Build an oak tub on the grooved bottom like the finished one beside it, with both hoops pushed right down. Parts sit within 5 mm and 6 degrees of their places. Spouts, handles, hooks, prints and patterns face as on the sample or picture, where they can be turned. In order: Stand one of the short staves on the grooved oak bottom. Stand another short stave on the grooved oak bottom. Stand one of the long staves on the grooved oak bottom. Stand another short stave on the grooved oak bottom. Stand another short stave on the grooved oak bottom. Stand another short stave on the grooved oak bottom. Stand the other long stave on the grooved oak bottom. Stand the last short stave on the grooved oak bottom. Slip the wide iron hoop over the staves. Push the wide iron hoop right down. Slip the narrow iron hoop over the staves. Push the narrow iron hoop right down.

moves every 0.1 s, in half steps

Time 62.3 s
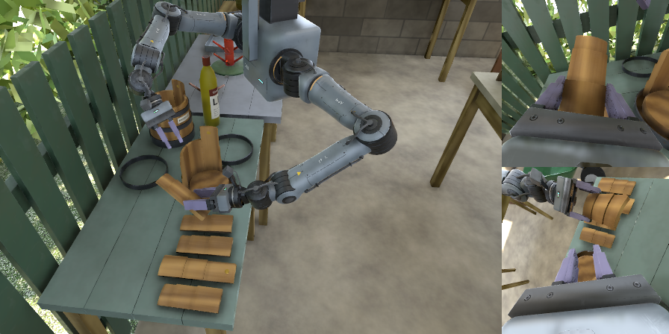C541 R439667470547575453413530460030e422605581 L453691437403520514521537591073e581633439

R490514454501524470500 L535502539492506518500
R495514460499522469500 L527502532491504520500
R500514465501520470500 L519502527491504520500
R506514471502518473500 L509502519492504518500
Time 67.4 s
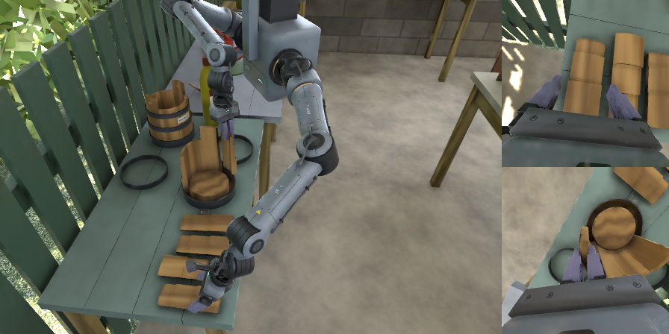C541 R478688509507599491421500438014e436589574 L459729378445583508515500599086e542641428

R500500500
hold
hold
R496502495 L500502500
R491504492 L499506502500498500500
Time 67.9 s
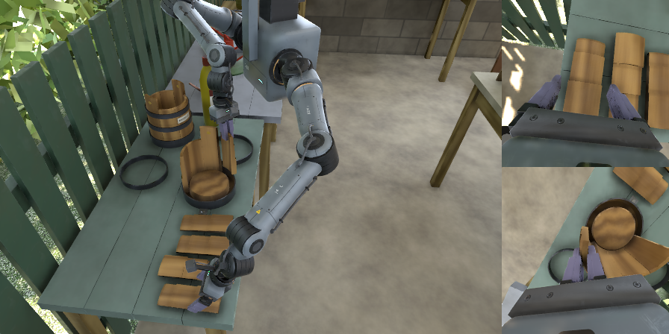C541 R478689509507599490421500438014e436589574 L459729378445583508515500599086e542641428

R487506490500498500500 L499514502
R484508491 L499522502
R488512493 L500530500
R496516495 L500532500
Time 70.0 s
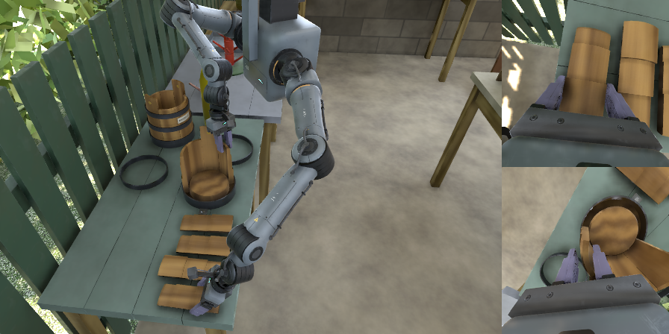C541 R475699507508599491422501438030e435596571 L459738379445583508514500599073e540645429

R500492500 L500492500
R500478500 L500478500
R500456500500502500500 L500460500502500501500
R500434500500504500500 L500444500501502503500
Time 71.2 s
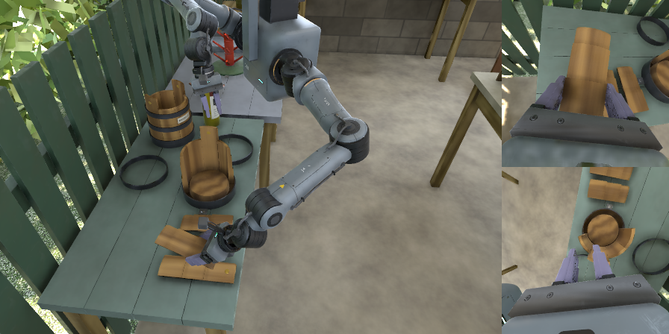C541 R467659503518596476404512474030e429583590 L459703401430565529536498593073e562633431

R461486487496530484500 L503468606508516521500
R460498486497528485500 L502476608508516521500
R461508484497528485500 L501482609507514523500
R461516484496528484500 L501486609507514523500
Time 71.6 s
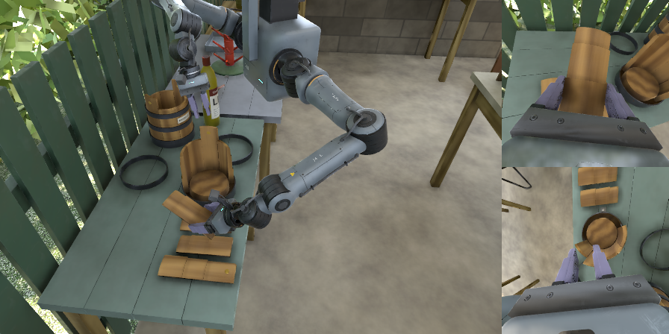C541 R458659500524592470403523495030e423589594 L460698425424552540546500589073e574629435

R461522484497528482500 L501492609507514523500e527500513
R461526484498528483500 L499498608506514522500
R462532482498528483500 L497500607507514523500
R463538481498528480500 L497506607507514523500
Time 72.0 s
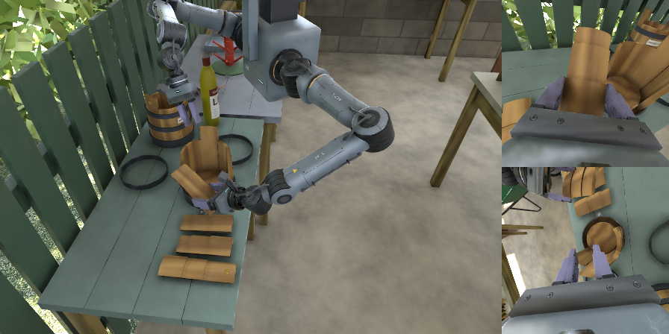C541 R449665496529588462408537515030e417598597 L460698449422536550555504583073e578629437

R466540483499528478500 L495508604506512525500
R471540483499528478500 L491510594505512526500
R478538482500528477500 L489512582507512527500
R484534484500528477500 L487514566508512526500
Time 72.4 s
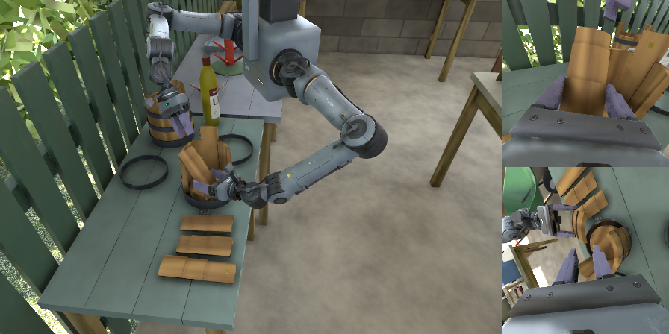C541 R444674492536582455421552533030e412610598 L458700469421518559561512578073e572633435

R492524486500524479500 L486514547506510522500
R499516490500520484500 L488510528503508518500
R501508494500512488500 L492506514503504511500
R502504497499506495500 L497502505501502505500
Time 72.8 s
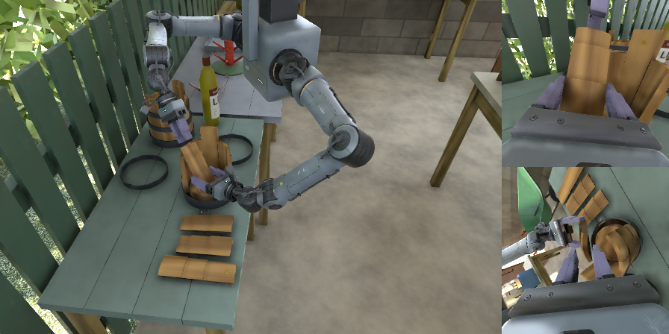C541 R443677490539578451433560543030e409618600 L455702475423507563563516576073e564639432

L499502502
R500500500500500500500
hold
hold
hold
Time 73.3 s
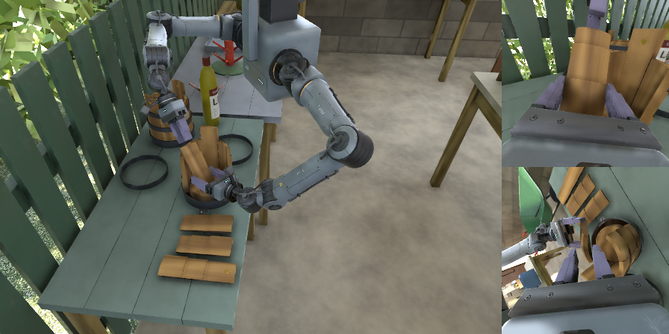C541 R443677490538578450433560543030e409619600 L455702475423507563563517575073e564639432

B499501504
B497503516
B494505533
B491507549
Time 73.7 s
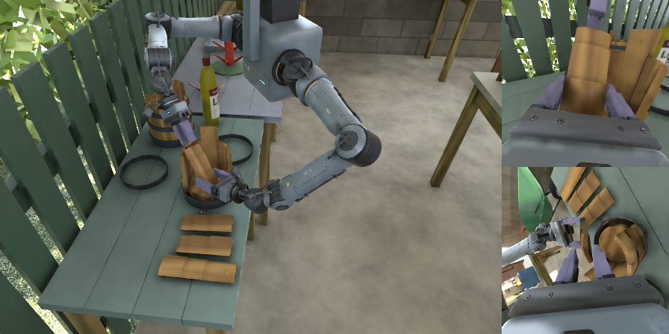C541 R449677486541578452431560539030e410619594 L461702471420507559559517579073e572639433

B489509559
R503500499 B488510565
B488510565
B489510560
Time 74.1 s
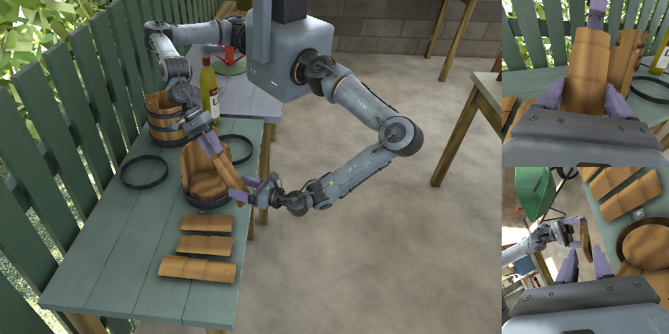C541 R474677472549578461424560525030e414619570 L489702460410507543543517589073e605639444

B491508550
B494506537
B497503520
L496498500
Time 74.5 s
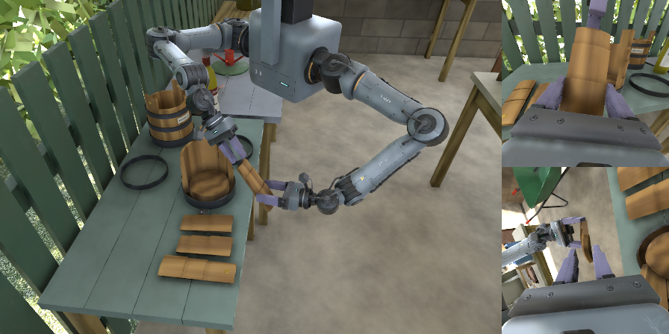C541 R490677465554578467422560516030e419619556 L507702455405507532533517593073e623639453

hold
hold
hold
hold
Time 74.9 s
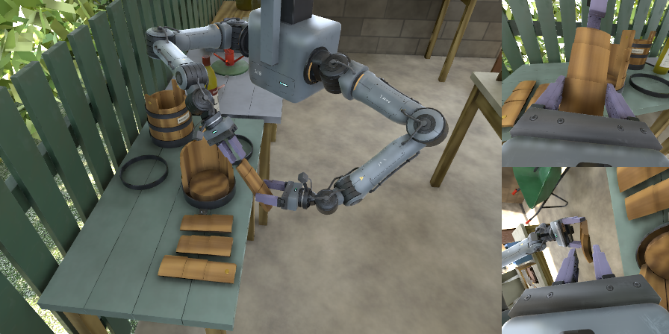C541 R489677465553578467422560516030e419619556 L506702455406507532533517593073e623639453

R505508496
R511518493
R520528489
R523534488500502500470
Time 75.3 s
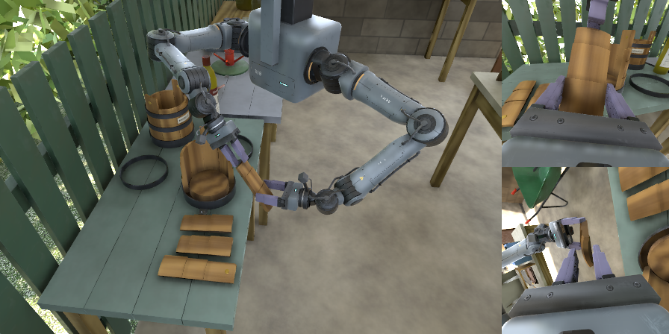C541 R492681464553578467422560516030e421621554 L506702455406507532533517593073e623639453

R519528491
R510516494
R504506498
hold
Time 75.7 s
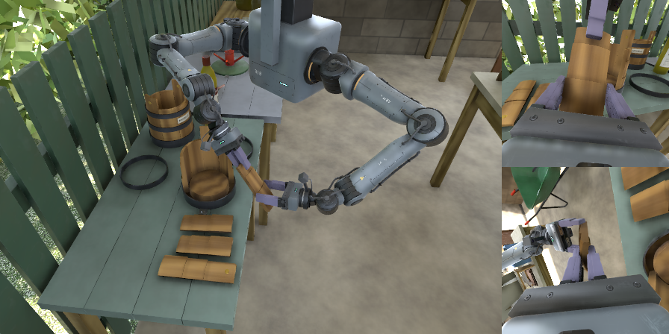C541 R495685462553578467422560517014e422623552 L506702455406507532533517593073e623639453

hold
L500500500500500500513
hold
hold
hold
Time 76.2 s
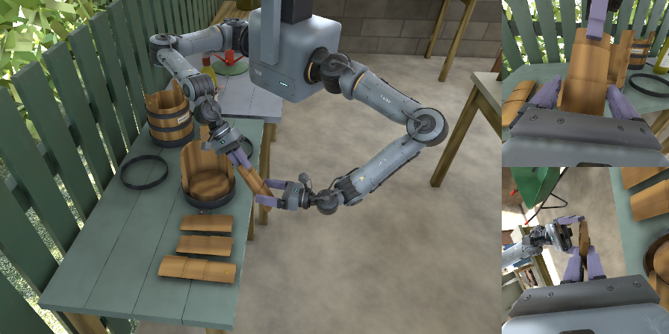C541 R495685463553578467422560517013e422623552 L506702455406507532533517593086e623639453

L500500500
hold
L505494499
L518486497
L535476492499500497500
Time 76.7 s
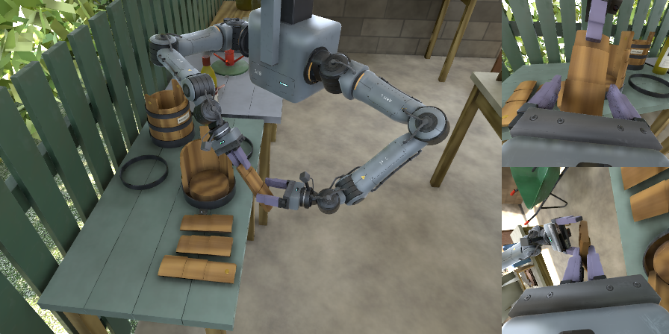C541 R495685462553578467422560517013e422623552 L508701455406507532533517593086e625638454

R500500500501500503500 L546464490500500496500
R498500503502498508500 L545462487500498488500
R495500509506496513500 L533472487500496479500
R492500518509496517500 L509486489500494472500
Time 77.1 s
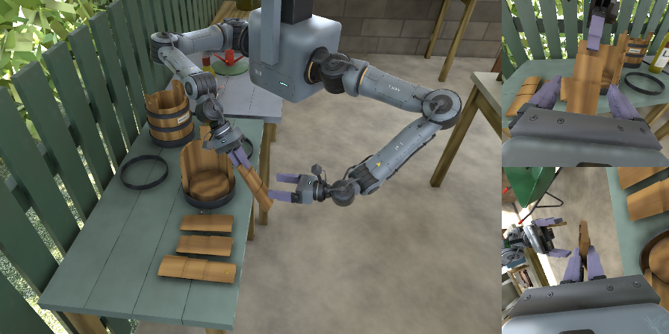C541 R494685464549582470418555517013e424620550 L517694452406516530533514594086e634629463

R488500528508496521500 L481500489499492467500
R487498539509494524500 L452516491498492464500
R485498545510494522500 L429530491498490464500
R483498545511494520500 L413540493500490465500
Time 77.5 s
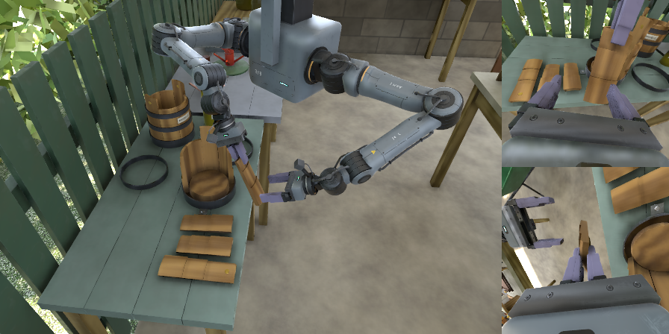C541 R492685471535591477410539517013e427612550 L508697450412540524529507595086e631630460

R484498546511496520500 L408546495499490467500
R486500543510496518500 L408550495497490470500
R487502541509494517500 L409554498497490473500
R486502540509494517500 L410556499497490473500
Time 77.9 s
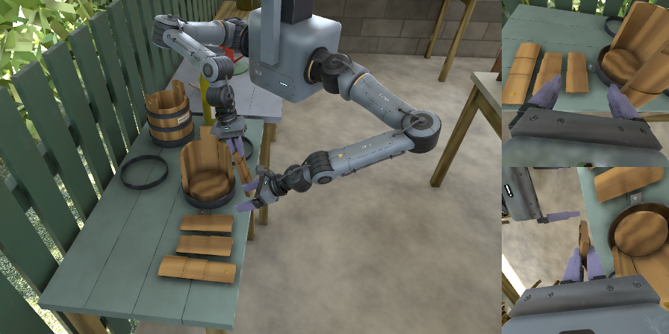C541 R489685481523596486405525516013e429606550 L487708449422560517523502597086e612640446

R485502538510496518500 L415558499498488471500e382534452
R484506535512496519500 L420562497497488470500e377526461
R485508530511494520500e529466489 L430566496496486467500e374522470
R486510524510494518500e537462489 L448560497495486469500
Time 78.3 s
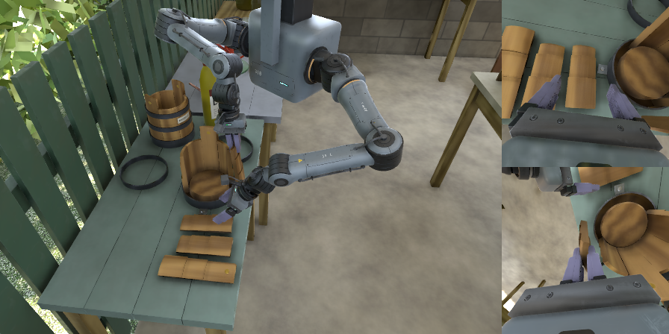C541 R485687489508599494401509514013e433600548 L469722449436576510514499599086e586647437

R487510514510496515500e535470488 L470544499496488475500
R493508505507498511500e528482488 L491528499498492483500
R497504501e515492495 L499514497498496492500
L500506500
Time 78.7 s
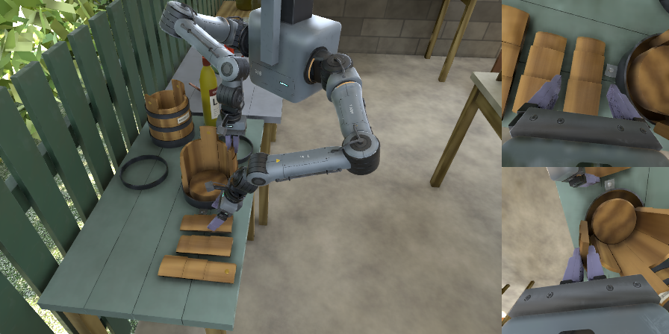C541 R483688491500600500401500512013e439595546 L466729448447585504508500600086e574648436

R499500502500498500500 L499502502
hold
hold
hold
